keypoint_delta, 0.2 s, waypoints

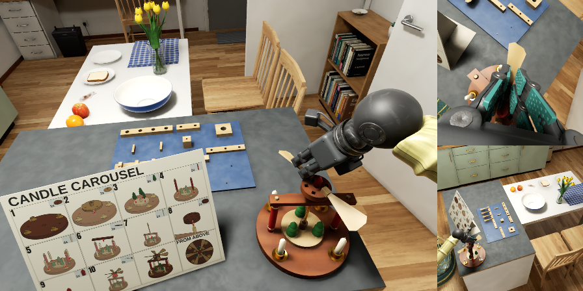R 178 455 413, -25 87 42, 86 0 50, 11. Base. Camera 698, -2 69 73, 100 4 0

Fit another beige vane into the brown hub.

R501501499502498504494498499 B500500500
